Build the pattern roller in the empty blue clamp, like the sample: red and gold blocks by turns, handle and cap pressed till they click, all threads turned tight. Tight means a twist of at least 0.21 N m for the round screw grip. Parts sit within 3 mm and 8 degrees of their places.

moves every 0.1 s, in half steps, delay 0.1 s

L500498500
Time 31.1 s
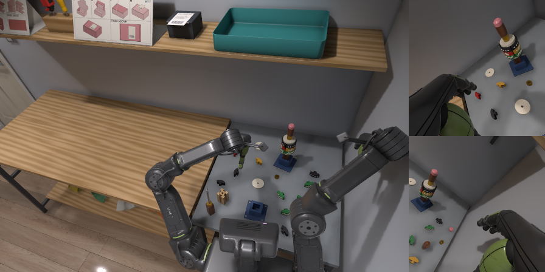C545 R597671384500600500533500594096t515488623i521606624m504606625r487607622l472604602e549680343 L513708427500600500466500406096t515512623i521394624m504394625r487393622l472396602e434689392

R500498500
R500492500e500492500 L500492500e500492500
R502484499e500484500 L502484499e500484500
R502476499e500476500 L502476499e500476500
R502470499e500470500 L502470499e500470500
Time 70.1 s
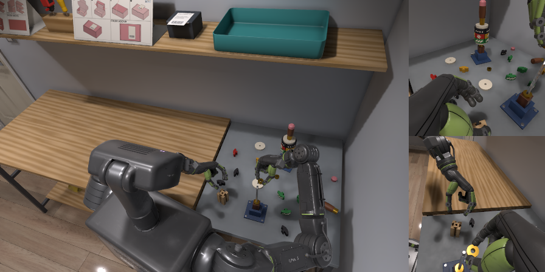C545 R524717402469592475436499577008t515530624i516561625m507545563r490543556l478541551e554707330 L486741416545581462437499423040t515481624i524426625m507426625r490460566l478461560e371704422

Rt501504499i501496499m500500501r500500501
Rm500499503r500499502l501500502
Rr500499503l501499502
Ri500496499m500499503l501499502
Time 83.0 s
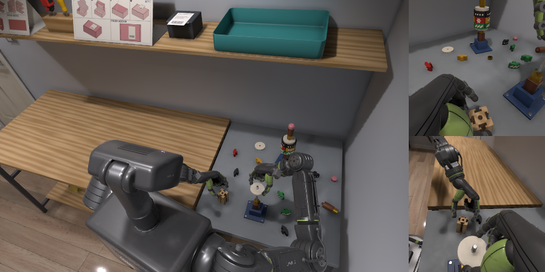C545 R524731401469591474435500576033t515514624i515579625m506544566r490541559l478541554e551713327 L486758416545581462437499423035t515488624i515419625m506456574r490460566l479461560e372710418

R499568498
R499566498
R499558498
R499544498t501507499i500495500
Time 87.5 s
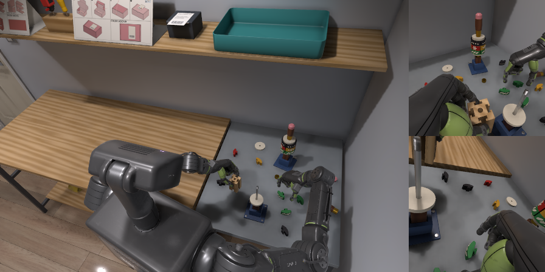C545 R561757411486599493454500589044t516506624i515587625m506543574r491540566l478539559e552712326 L504725410550581469448499414019t514477624i515431626m506456565r490458558l478459553e396710425

R575556498510518478500 L563402464501472502500t501488498i501512497r500499498
R551546501506512487500 L565414456501468502500
R525530504503506494500 L559436455500468500500m500500499
R509512504 L543474466500478500500
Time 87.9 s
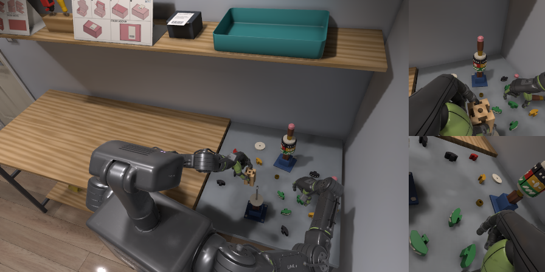C545 R575768412496600499463499593044t516506624i515587625m506543574r491540566l478539559e551713325 L520706401556581482471499404018t514477624i515432625m506455563r490457556l478458551e426705423

L524502482502490499500
L508506493502496499500t501489498i501510498
L499502498t501493499i501506499
Lt501495499i501504499m500500501r500500501
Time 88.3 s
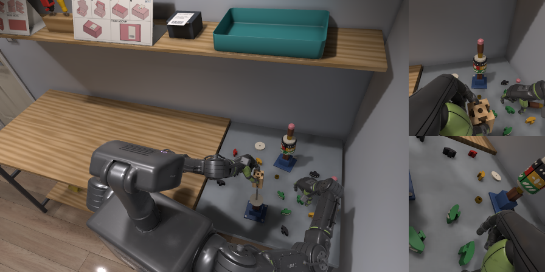C545 R574768412497600499463499593044t516506624i515587625m506543574r491540566l478539559e551713326 L522708400556581485474500403019t514477625i515431625m506455563r490457556l478458551e432705420

Lt501494499i501505499m500500502l501501501
Lm500501503r500501502l501501502
hold
L496498500
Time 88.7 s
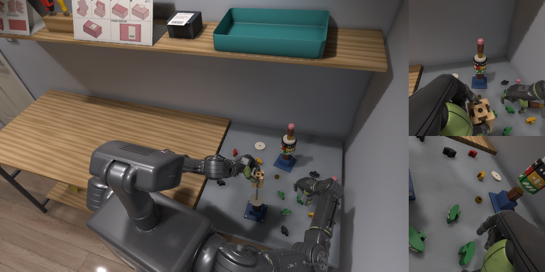C545 R575768412496600499463499593044t516506624i515587625m506543574r491540566l478539559e551713326 L522708400556581484474500404019t515477625i515431625m506456566r490458558l479459553e432705420

hold
hold
R497498499
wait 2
L496506498
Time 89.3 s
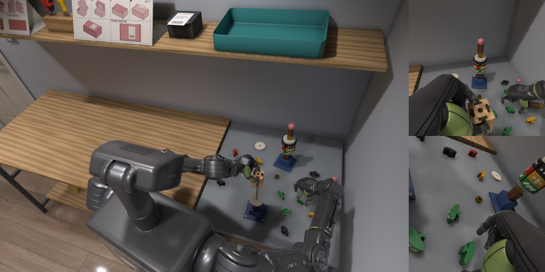C545 R575768412496600499463499593044t516506624i515587625m506543574r491540566l478539559e551713326 L522708400556581484474500404019t515477625i515431625m506456566r490458559l479459553e432705420

L495518496500498500500e495506499
L495518496500496500500e495506499
L497510499
L497506499
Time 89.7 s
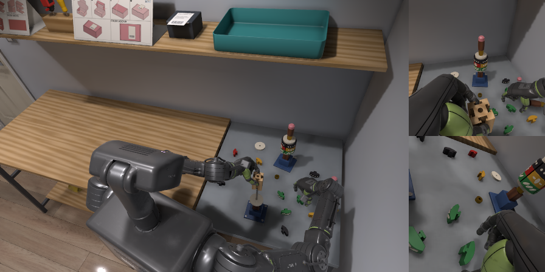C545 R574768412496600499463499593044t516506624i515587625m506543574r491540566l478539559e551713326 L522711399556581485475500403019t515477625i515431625m506456566r490458559l479459553e431707420

L497508499
hold
hold
hold
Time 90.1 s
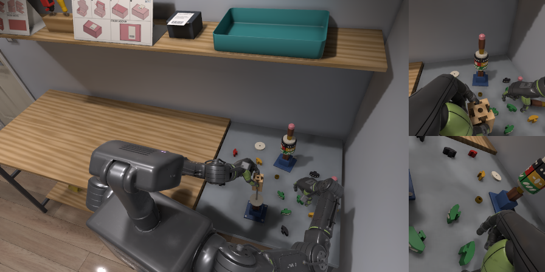C545 R574768412496600499463499593044t516506624i515587625m506543574r491540566l478539559e551713326 L522713399556581485475500403019t515477625i515431625m506456566r490458559l479459553e430707419

L496516500
L496536500
L497552499
L497558499e475522493
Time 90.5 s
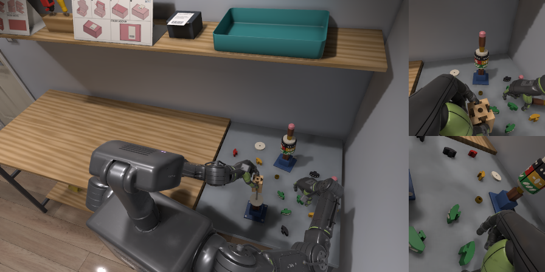C545 R574768412496600499463499593044t516506624i515587625m506543574r491540566l478539559e551713326 L522718399556581485475500403019t515477625i515430625m506456566r490458559l479459553e427711418

L497562499e475522493
L497562499e476522491
L496554498e481520490
L496542498e484514493
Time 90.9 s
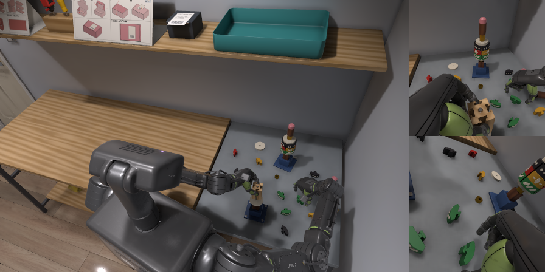C545 R575768412496600499463499593044t516506624i515587625m506543574r491540566l478539559e551713326 L522732399556581485475500403019t515477625i515430626m506456566r490458559l479459553e423715416

L497524499
L497506499
hold
hold
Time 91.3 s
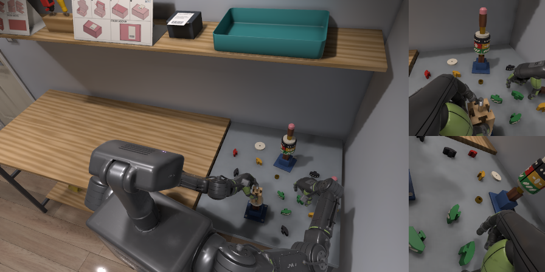C545 R574768412496600499463499593044t516506624i515587625m506543574r491540566l478539559e551713326 L522736399556581485475500403019t515477625i515430626m506456566r490458559l479459553e421716415

hold
hold
L497496499
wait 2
R496506498t499505500i500495500
R497514495
R498514497t500505500
R497510499t500501500
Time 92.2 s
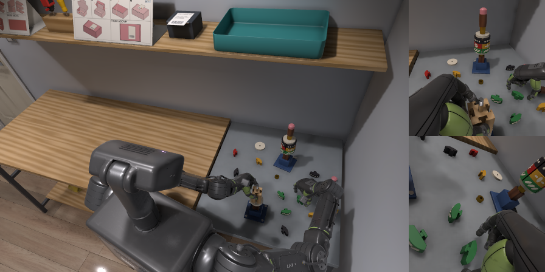C545 R574770411496600499463499593038t515510624i515583625m506543574r491540566l478539559e550714326 L522736399556581485475500403019t515477625i515430626m506456566r490458559l479459553e421716415

Rt500501500m500500499r499500499
Ri500498500m501500500r499500500
Rm500500499r500500499
Rt500501500m500500501r501500500
Rt500502500m499500500r500500499
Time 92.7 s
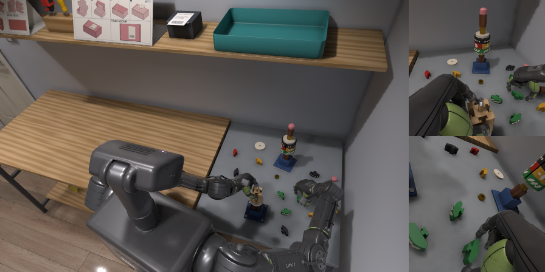C545 R574771411496600499463499593034t515513624i515581625m506543574r490540566l478539559e550714326 L522736399556581485475500403019t515477625i515430626m506456566r490458559l479459553e421716415

Rt500501500m500500501r500500501
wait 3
R497496499502502499500 Lt500495499m500500501r500500501l500500501
hold
hold
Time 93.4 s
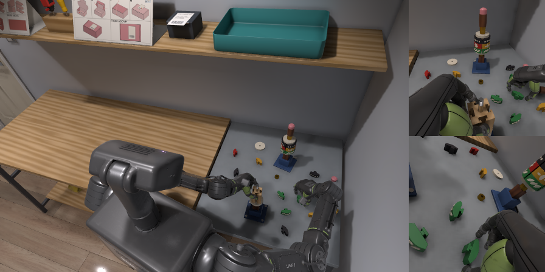C545 R574771412497600500464499593034t515513624i515581625m506543574r490540566l478539559e550714326 L522736399556581485475500403019t515477624i515430626m506456566r490458559l478459554e421716415

Rt500505500i500495500 Lt500496499i501505499
Lt500499500i500502500
Ri500495500 Lt500501500i500499500
Rt500504500i500495500 Lt500503500i500497500
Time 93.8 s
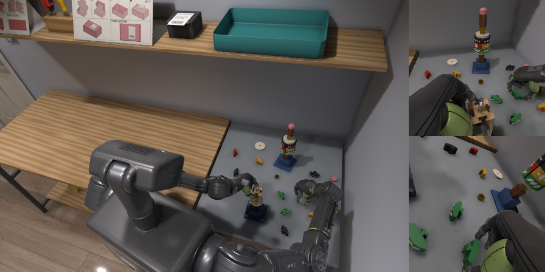C545 R574771412497600500464499593028t515517624i515576625m506543574r490540566l478539559e550714326 L522736399556581485475500403020t514478625i515429626m506456567r490458560l478459554e421716415

Rt500499500i500499500 Lt500505500i500495500
Rt501500500i500499500m500500499r500500499 Lt500507500i500491500m500500503r500500502l500500502
Rl501500499 Lt500505500i500494500m500500505r500501504
Rt500502500i500497500 Lm500500506r500501505l500500503
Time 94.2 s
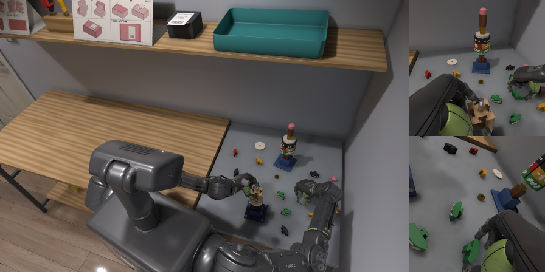C545 R574771411497600500464499593028t515516624i515576626m506543574r490540565l479539559e550714326 L522736399556581485475500403030t514484624i515421626m506456570r490459562l478459556e421716415

Rm500500499r500500499 Lt501500500r500501503
Li500501500r500500502
R495494499 L497494499m500500501l500500501
R487482501 L496476500r500500501
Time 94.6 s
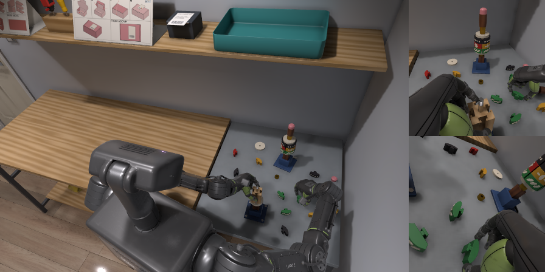C545 R574771412497600500464499593028t515517624i515575626m506543573r490540565l479539558e550714326 L522736399556581485475500403030t515485624i515422626m506456573r490459565l478460558e422716416

R474464503499498498500 L493452504
R456436507500488500500 L490424510l501501501
R442414508500476500500 L489400520l501501502e518458531
R433402508500460500500 L490388535l500501501e519444537
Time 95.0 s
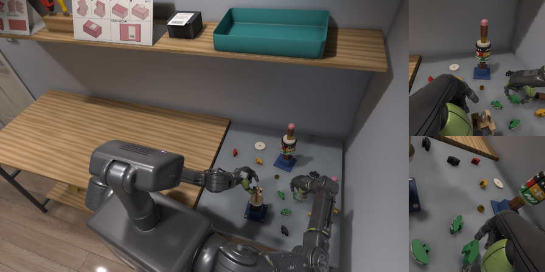C545 R566759413497600500456499590028t515517624i515575626m506543573r490540565l479539558e552713324 L521721402557581485475500403030t515485624i515422626m506456574r490460566l479460559e424711419

R428398507498446501500 L490386552l500501501e515440538
R422398505498436501500 L491392565e503442537
R419400500500430500500 L490404579e493444536
R412406495500430500500 L485420594e476450534
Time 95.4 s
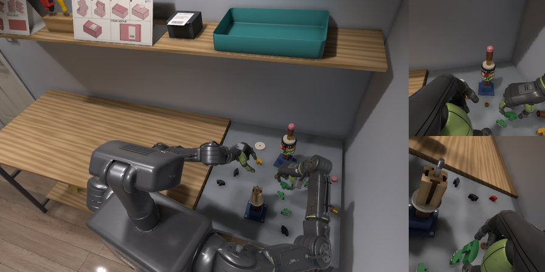C545 R550738414499600498421500561028t515517624i515575626m506543573r490540565l479539558e554706332 L519699416556581485475500403030t515485624i515422626m506456574r490460566l478461560e425698427

R408414488498434501500 L476438603506504499500
R403430479498450501500 L464466606530516499500
R407452475499470503500e498494513 L453494603554530501500
R425478474499486503500e507496496 L445520589567538496500
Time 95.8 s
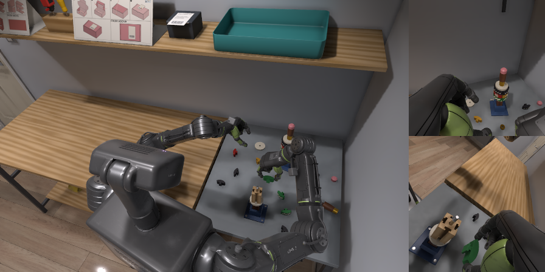C545 R531724410499600498404500529028t515517624i515575626m506543573r490540565l479539558e553703338 L512691439554584495464519409030t515485624i515422626m506456574r490460566l478461560e410692434

R453496478e506502490 L439538571570540490500
R476502486 L434552554567538485500
L432558541563536480500
L427564533555534475500
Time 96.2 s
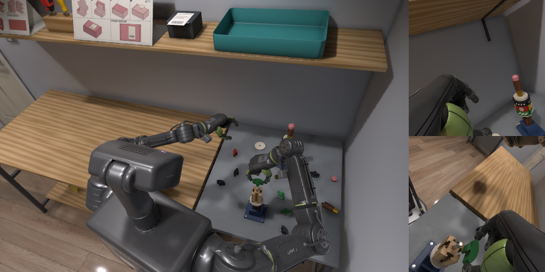C545 R524723407499600497404500527028t515517624i515575626m506543573r490540565l479539558e554703336 L499701454564574519446561442030t515485624i515422626m506456574r490460566l478461560e380698429

L419572528549534472500
L413576522535526477500
L409574515518514487500
L418556510
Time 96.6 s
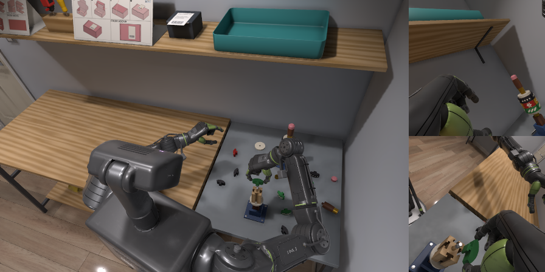C545 R524723407499600497404499527028t515517624i515575626m506543573r490540565l479539558e554703337 L481716459578558523449581471030t515485624i515422626m506456574r490460566l478461560e361708414

L437530503
L463512500
L486502499500500500500
hold
